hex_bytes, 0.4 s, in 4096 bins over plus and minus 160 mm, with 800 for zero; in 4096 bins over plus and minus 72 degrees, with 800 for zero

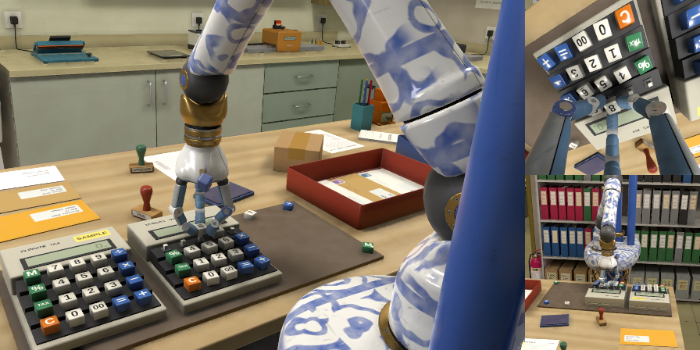R -84 404 794, -1 100 0, -93 -1 37, 20, tips 0 -19 146, 14 8 145, -16 9 146. Base. Camera 487, 2 36 93, 100 -6 0

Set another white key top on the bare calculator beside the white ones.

8028048777FF7FF80EE108007CA81381480B8037C8832820800800800
